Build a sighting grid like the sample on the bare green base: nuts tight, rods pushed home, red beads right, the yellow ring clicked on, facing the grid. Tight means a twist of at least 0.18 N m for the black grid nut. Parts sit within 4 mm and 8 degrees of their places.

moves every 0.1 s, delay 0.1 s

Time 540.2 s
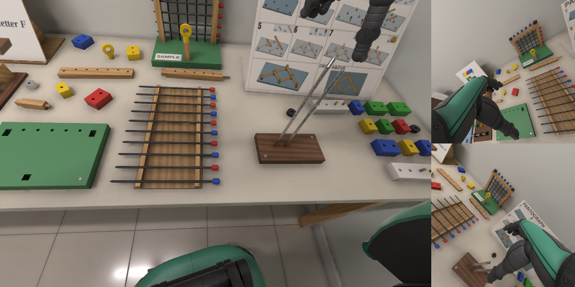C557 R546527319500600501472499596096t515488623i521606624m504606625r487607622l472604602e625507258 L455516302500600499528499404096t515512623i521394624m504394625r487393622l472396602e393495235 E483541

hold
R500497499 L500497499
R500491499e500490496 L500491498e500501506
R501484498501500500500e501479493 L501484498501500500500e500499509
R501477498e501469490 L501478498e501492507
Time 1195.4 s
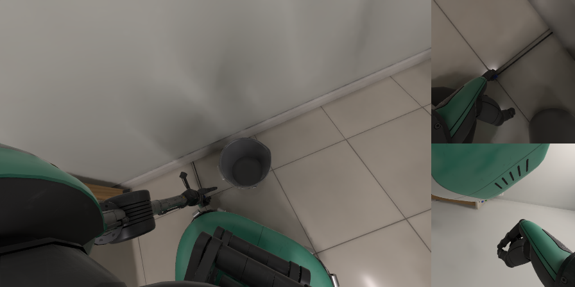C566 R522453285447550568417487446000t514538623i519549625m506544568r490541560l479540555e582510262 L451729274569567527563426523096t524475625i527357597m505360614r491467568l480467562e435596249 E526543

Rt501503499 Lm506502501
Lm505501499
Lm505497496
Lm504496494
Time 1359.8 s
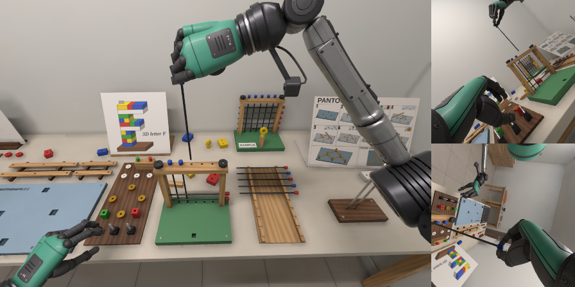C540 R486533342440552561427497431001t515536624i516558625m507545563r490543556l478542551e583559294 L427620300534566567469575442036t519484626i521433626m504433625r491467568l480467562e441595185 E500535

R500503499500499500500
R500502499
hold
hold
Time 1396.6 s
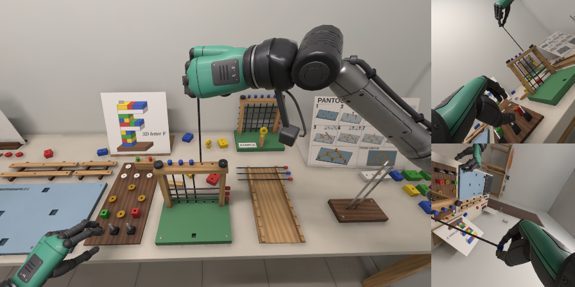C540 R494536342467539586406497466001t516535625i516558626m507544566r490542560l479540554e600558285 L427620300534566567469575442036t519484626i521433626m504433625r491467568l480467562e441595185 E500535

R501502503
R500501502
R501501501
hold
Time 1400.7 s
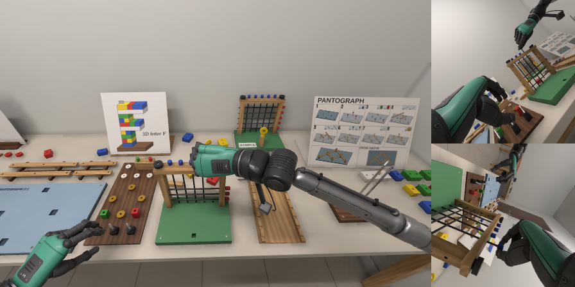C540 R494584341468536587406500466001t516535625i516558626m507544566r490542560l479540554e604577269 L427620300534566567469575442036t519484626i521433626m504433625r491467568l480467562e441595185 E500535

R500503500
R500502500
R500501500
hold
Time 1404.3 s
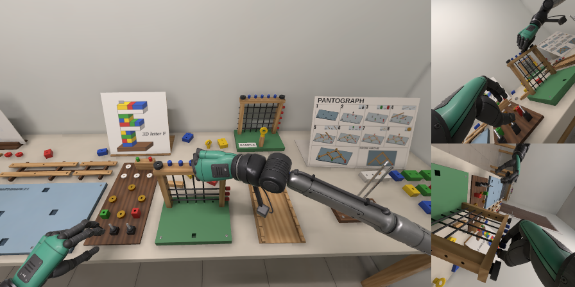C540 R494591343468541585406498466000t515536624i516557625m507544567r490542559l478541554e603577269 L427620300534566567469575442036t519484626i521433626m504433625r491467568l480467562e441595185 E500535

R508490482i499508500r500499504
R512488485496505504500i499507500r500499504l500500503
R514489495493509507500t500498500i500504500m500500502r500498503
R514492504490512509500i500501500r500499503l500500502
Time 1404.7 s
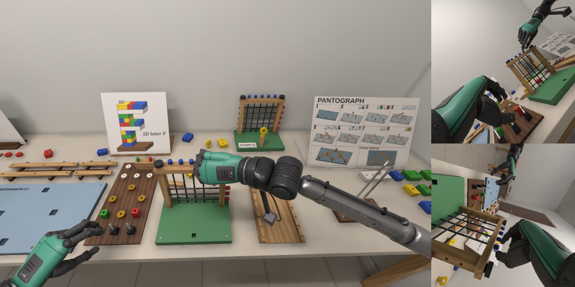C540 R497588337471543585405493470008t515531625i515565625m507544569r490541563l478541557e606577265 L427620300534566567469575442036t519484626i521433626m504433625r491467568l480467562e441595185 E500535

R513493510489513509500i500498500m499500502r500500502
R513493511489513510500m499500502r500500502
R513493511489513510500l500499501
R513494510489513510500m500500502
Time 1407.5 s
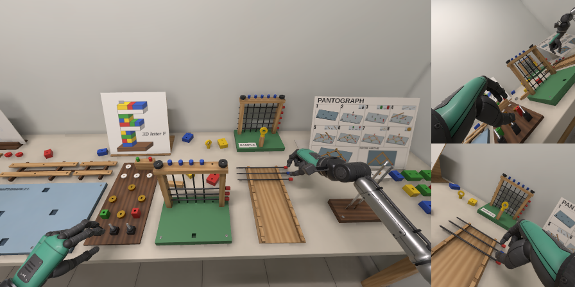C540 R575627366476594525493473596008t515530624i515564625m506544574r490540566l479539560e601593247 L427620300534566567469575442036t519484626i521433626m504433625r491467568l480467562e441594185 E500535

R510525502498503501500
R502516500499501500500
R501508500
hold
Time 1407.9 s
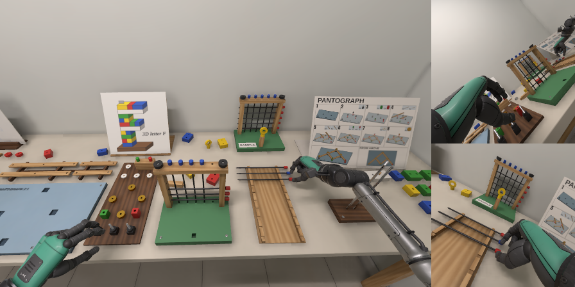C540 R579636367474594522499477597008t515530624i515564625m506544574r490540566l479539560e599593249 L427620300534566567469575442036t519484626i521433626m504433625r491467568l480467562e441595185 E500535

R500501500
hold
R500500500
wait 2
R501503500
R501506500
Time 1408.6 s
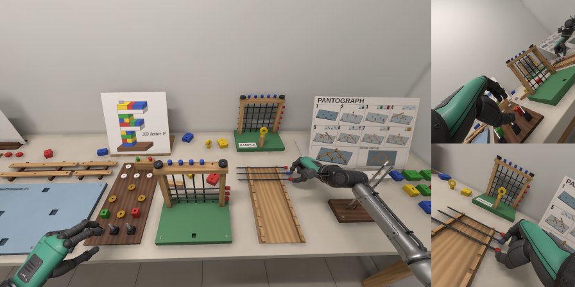C540 R579637367474594522499476597008t515530624i515564625m506544574r490540566l479539560e599594249 L427620300534566567469575442036t519484626i521433626m504433625r491467568l480467562e441595185 E500535

R500508501
R500508502
R500508502
R500508502
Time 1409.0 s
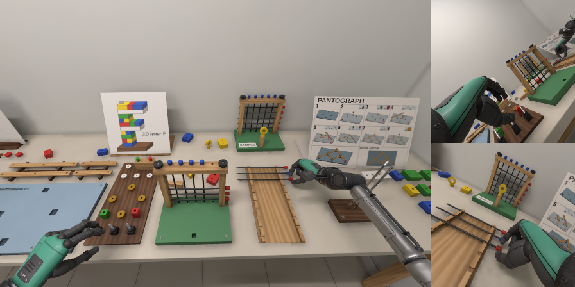C540 R580640368474594522499477597008t515530624i515564625m506544574r490540566l479539560e598594249 L427620300534566567469575442036t519484626i521433626m504433625r491467568l480467562e441595185 E500535

R500506501
R500503500
R500501500
hold
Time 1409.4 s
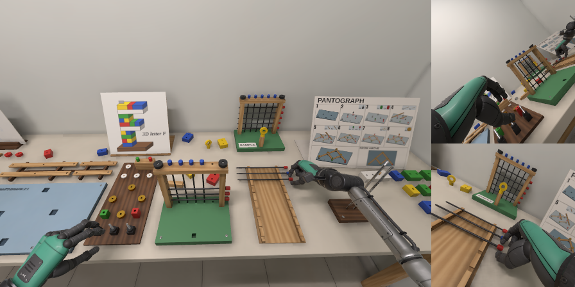C540 R580642368474594522499476597008t515530624i515564625m506544574r490540566l479539560e597594250 L427620300534566567469575442036t519484626i521433626m504433625r491467568l480467562e441595185 E500535

hold
R500500500
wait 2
Rt500504500i500496500
hold
Rt500504500i501495500
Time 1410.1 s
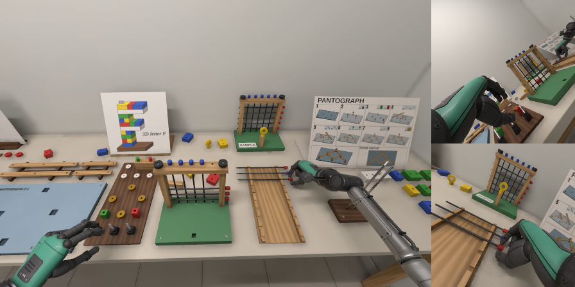C540 R580643368474594522499476597006t515532624i515562625m506544574r490540566l479539560e597594250 L427620300534566567469575442036t519484626i521433626m504433625r491467568l480467562e441595185 E500535

Rt500504500i501495500
Rt500504500i501495500
Rt500502499i500498499
Rt501506498i501494498m500500498r500500498l500500499
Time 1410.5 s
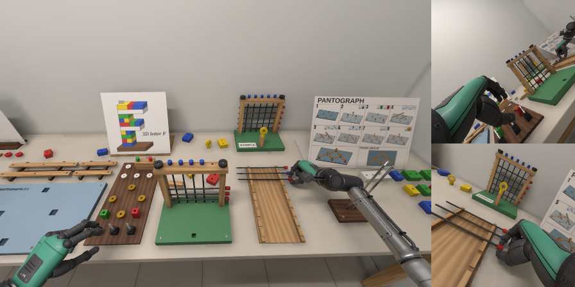C540 R580643368474594522499476597002t515534625i516559626m506544574r490540566l479539560e597594250 L427620300534566567469575442036t519484626i521433626m504433625r491467568l480467562e441595185 E500535

Rt501510496i501490496m500500497r500500497l501500497
Rt501511496
Rt501511497i502489497m500500497r500500497
Rm500500497r500500497l501500497
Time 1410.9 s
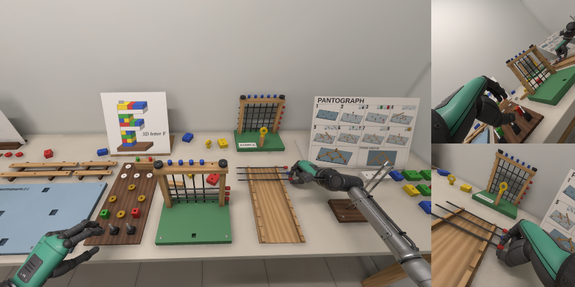C540 R580643368474594522499477597001t515535624i516558625m506544571r490540564l479539557e597594250 L427620300534566567469575442036t519484626i521433626m504433625r491467568l480467562e441595185 E500535

Ri502489496m500500497
Rm500500497r500500497
R500498500m500500497r500500497l500500498
R500495500
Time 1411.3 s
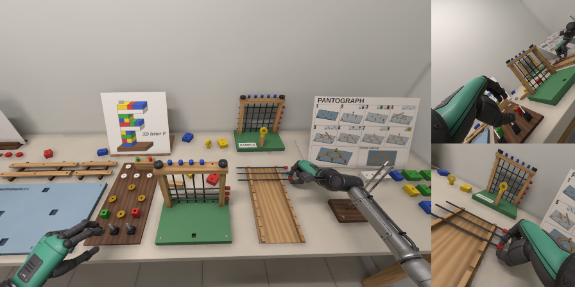C540 R580643368474594522499477597001t515535624i516558625m506544568r490540560l480539554e597594250 L427620300534566567469575442036t519484626i521433626m504433625r491467568l480467562e441595185 E500535

R500490500m500500497r500501497l500501498
R500487500
R500485500
R500486500i501490497m500501498r499501499l500501499
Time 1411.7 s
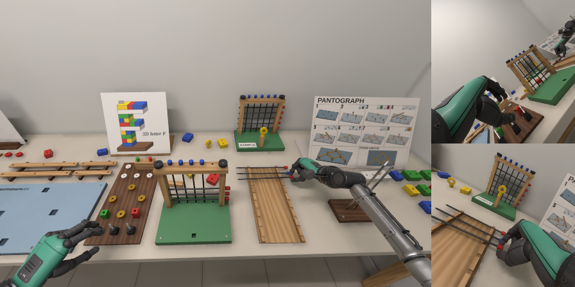C540 R580639368474594522499477597001t515535624i516558625m506544565r491540557l479540552e598594250 L427620300534566567469575442036t519484626i521433626m504433625r491467568l480467562e441595185 E500535

R500489500
R500492500
R500495500m500500499r500502499l500501499
R500497500
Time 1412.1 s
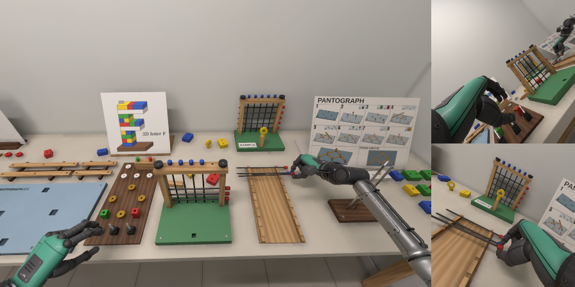C540 R580634368474594523499476597001t515535624i516558625m506545563r490541557l479541551e599593250 L427620300534566567469575442036t519484626i521433626m504433625r491467568l480467562e441595185 E500535

hold
R500499500
hold
hold
R498492491497500500500
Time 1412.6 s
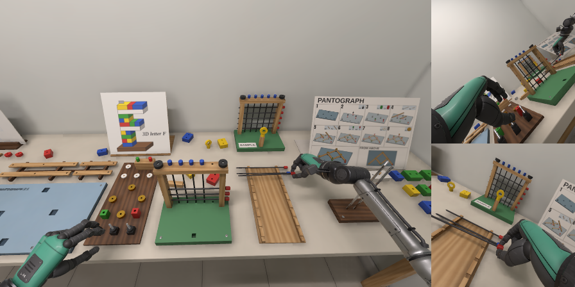C540 R580634368474594522499476597001t515535624i516558625m506545563r490543556l478542551e600593250 L427620300534566567469575442036t519484626i521433626m504433625r491467568l480467562e441595185 E500535

R496484482493500500500
R494475474490500501500e510496490
R493472470488500502500
R491470467486500502500
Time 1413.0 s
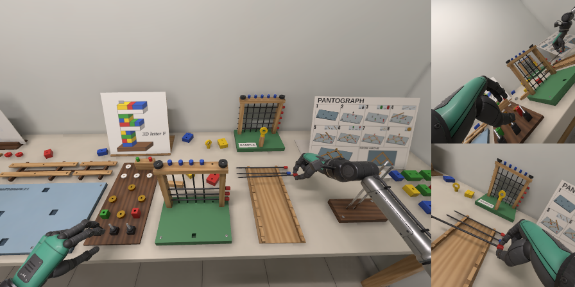C540 R578627360474596513499486599001t515535624i516558625m506545563r490543556l478542551e602592247 L427620300534566567469575442036t519484626i521433626m504433625r491467568l480467562e441594185 E500535

R491469466486500502500
R490470467486500502500
R489473470487499502500
R486482480491499501500
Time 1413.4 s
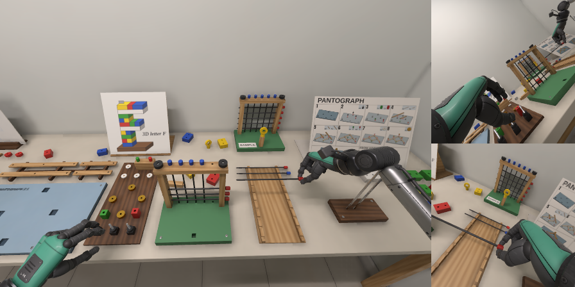C540 R574615346471596496500505600001t515535624i516558625m506545563r490543556l478542551e608588244 L427620300534566567469575442036t519484626i521433626m504433625r491467568l480467562e441594185 E500535

R485490490
R487496497
R492498499499500500500
hold
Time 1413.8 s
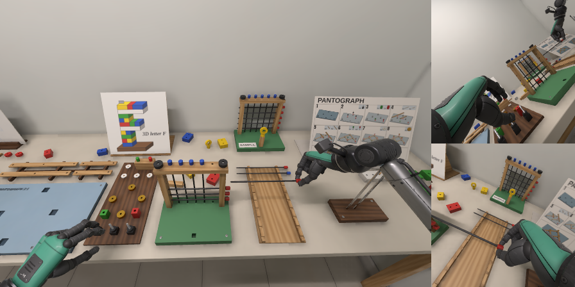C540 R569611342471595490499510599001t515535624i516558625m506545563r490543556l478542551e609587244 L427620300534566567469575442036t519484626i521433626m504433625r491467568l480467562e441594185 E500535

R499500499
R499500500
hold
hold
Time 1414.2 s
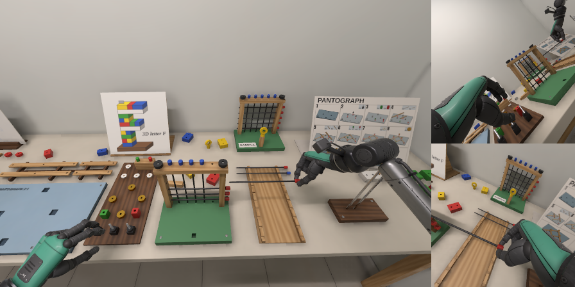C540 R568611342471595490499511599001t515535624i516558625m506545563r490543556l478542551e608587245 L427620300534566567469575442036t519484626i521433626m504433625r491467568l480467562e441594185 E500535

hold
R498499499
R497499499
R496499499
R495499499
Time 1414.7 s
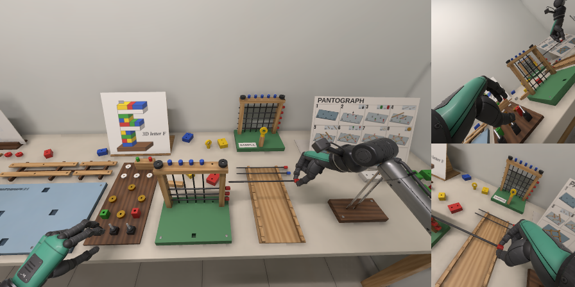C540 R567611341471595490500511599001t515535624i516558625m506545563r490543556l478542551e608587245 L427620300534566567469575442036t519484626i521433626m504433625r491467568l480467562e441594185 E500535

R495499499
R496500500
R497500500
R497500500
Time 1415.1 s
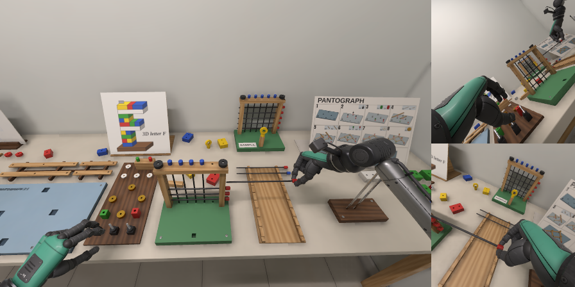C540 R565611341471595490499511599001t515535624i516558625m506545563r490543556l478542551e608588245 L427620300534566567469575442036t519484626i521433626m504433625r491467568l480467562e441594185 E500535

R497499500
R497499500
hold
hold
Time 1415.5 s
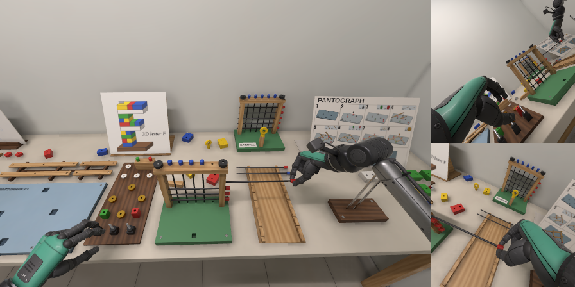C540 R564611341471595490499511599001t515535624i516558625m506545563r490543556l478542551e607588246 L427620300534566567469575442036t519484626i521433626m504433625r491467568l480467562e441594185 E500535

R500500500
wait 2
R492500500
R483500500500499501500
R471500500
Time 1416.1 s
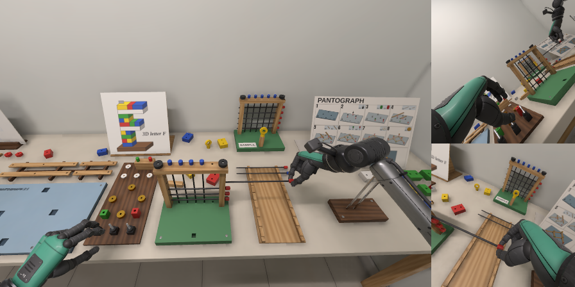C540 R562611341471595490499511599001t515535624i516558625m506545563r490543556l478542551e607588246 L427620300534566567469575442036t519484626i521433626m504433625r491467568l480467562e441594185 E500535

R463501500
R455500499
R453500499
R453499499
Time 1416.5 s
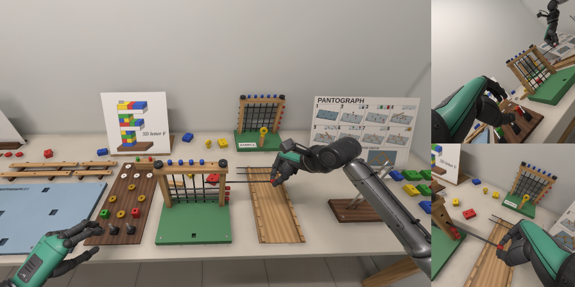C540 R546611341470595489499511599001t515535624i516558625m506545563r490543556l478542551e601591250 L427620300534566567469575442036t519484626i521433626m504433625r491467568l480467562e441594185 E500535

R454499499
R461499499
R470500499
R481500499
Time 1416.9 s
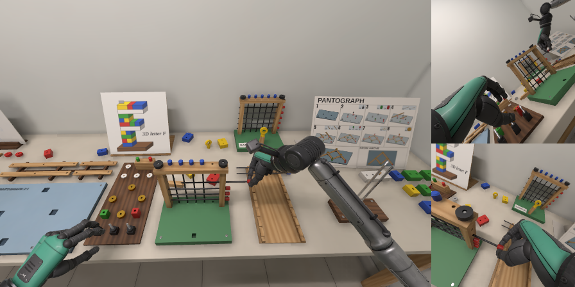C540 R529611341470595489499511599001t515535624i516558625m506545563r490543556l478542551e592595257 L427620300534566567469575442036t519484626i521433626m504433625r491467568l480467562e441594185 E500535

R488499500
R494500500
hold
hold
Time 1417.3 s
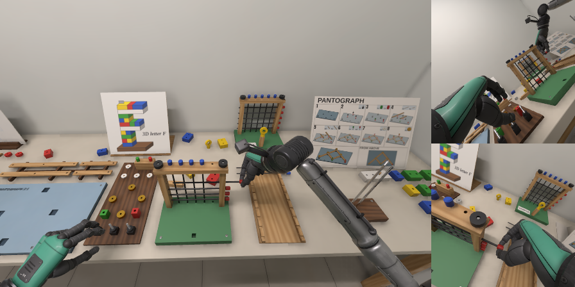C540 R524611341470595489499511599001t515535624i516558625m506545563r490543556l478542551e588596259 L427620300534566567469575442036t519484626i521433626m504433625r491467568l480467562e441594185 E500535

hold
hold
R497499500
R495499499
R493500499
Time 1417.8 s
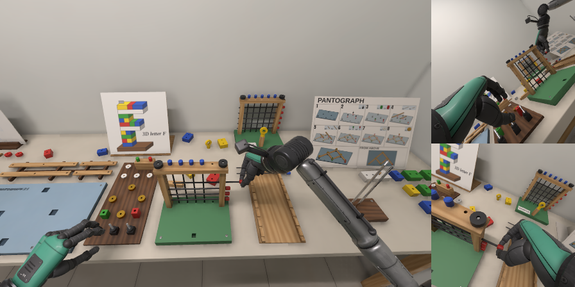C540 R524611341470595489499511599001t515535624i516558625m506545563r490543556l478542551e588596259 L427620300534566567469575442036t519484626i521433626m504433625r491467568l480467562e441594185 E500535

R492500500500500499500
R493500500
R494499500
R495500499
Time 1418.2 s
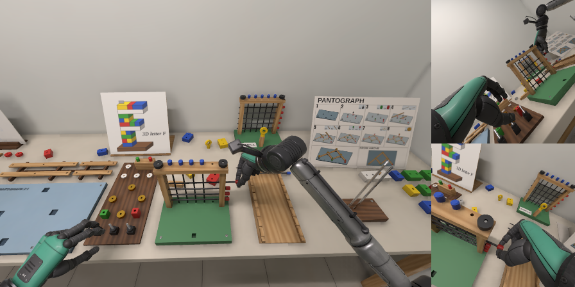C540 R521611341471595489499511599001t515535624i516558626m506545563r490543556l478542551e586596260 L427620300534566567469575442036t519484626i521433626m504433625r491467568l480467562e441594185 E500535

R496500500
R497500500
R498499500
hold
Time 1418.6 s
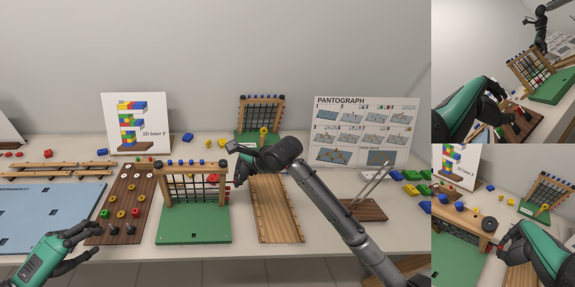C540 R520611341471595489499511599001t515535624i516558626m506545563r490543556l478542551e585596261 L427620300534566567469575442036t519484626i521433626m504433625r491467568l480467562e441594185 E500535

R499500500
R499500500
hold
hold
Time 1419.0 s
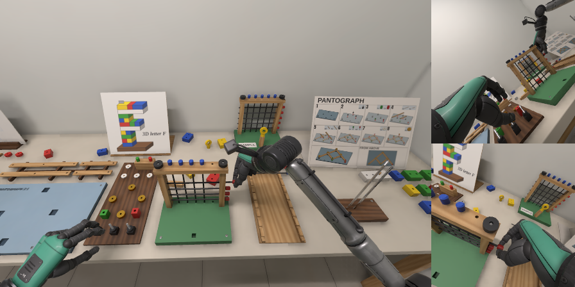C540 R519611340471595489499511599001t515535624i516558626m506545563r490543556l478542551e585596261 L427620300534566567469575442036t519484626i521433626m504433625r491467568l480467562e441594185 E500535

R496500499
R492500499
R489500500
R489499500500500501500
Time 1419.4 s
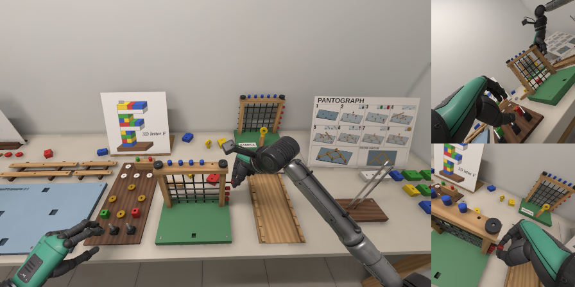C540 R517611340471595489499511599001t515535624i516558626m506545563r490543556l478542551e584597261 L427620300534566567469575442036t519484626i521433626m504433625r491467568l480467562e441594185 E500535

R491499500
R494500500
R496500500
hold
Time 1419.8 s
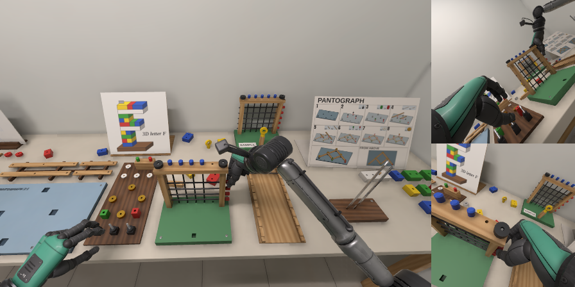C540 R514611340470595489499511599001t515535624i516558626m506545563r490543556l478542551e581597262 L427620300534566567469575442036t519484626i521433626m504433625r491467568l480467562e441594185 E500535

hold
hold
R500499500t501505498i501494498
R501498500t501500500i500499500
Rt500499500i500501500
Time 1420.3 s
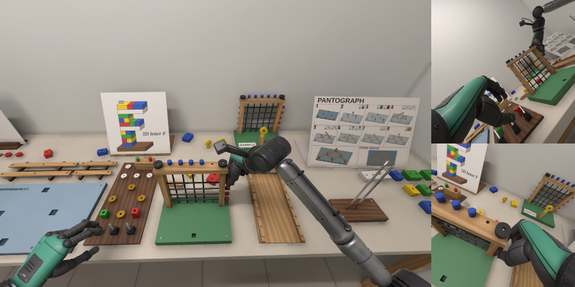C540 R513611340470595489499511599001t515535624i516558626m506545563r490543556l478542551e581597262 L427620300534566567469575442036t519484626i521433626m504433625r491467568l480467562e441594185 E500535

R501497500t500499500i500502500
R504488501t500498500i500502500
R509481504t500497500i500503500
R522486511502500499500t500497500i499504500m500500502r500499502l500499501
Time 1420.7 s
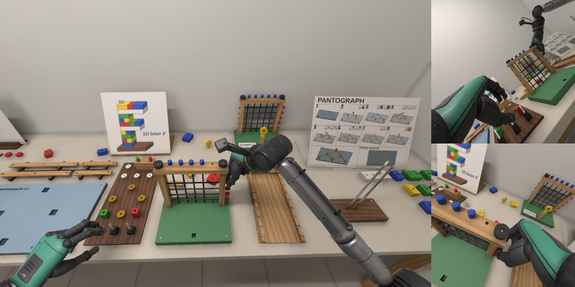C540 R514609341470595489499511599004t515533624i516560626m506545563r490543556l478542551e581597263 L427620300534566567469575442036t519484626i521433626m504433625r491467568l480467562e441594185 E500535

R534498517505500499500m500497504r500497503l500498505
R543510521506500499500m500500505r500498506l500499504
R545517523507500500500t500499500m500498506l501498504
R546520523507500499500m500500507r500500503l501499505
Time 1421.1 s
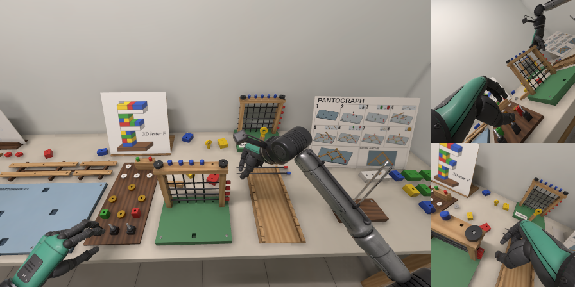C540 R526607347471596494498505600008t515530624i515564626m507543566r490540559l478540554e588594262 L427620300534566567469575442036t519484626i521433626m504433625r491467568l480467562e441594185 E500535

R546519523507500499500i500499500r500500502
R545519523507500499500m500501504r500500502
R545519523508500500500r500500502
R545519523508501499500r500500502
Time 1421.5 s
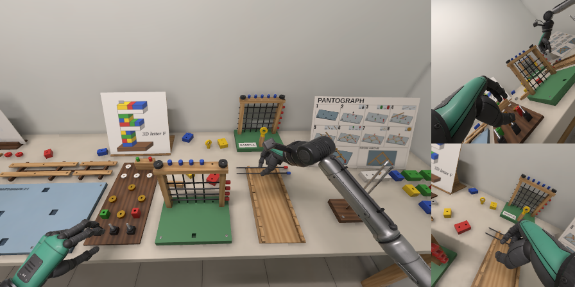C540 R545615357472596503498496600009t515530624i515564626m507543573r490540563l479539559e595593257 L427620300534566567469575442036t519484626i521433626m504433625r491467568l480467562e441594185 E500535

R546519523508501499500r500500502
R545520523507500499500
R545520523507500499500
R542521522507501499500
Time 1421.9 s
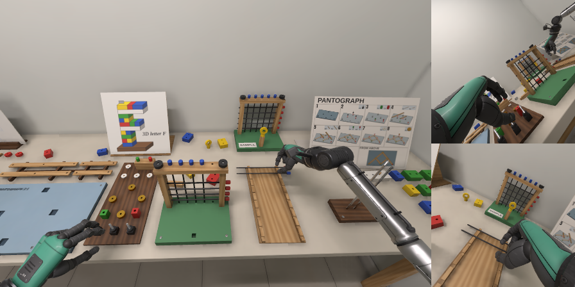C540 R564623367473595513498486599009t515530624i515564626m507544574r490540565l479539559e599591255 L427620300534566567469575442036t519484626i521433626m504433625r491467568l480467562e441594185 E500535

R538523519506501499500
R525523513504500499500
R511521506503500500500
R502516501
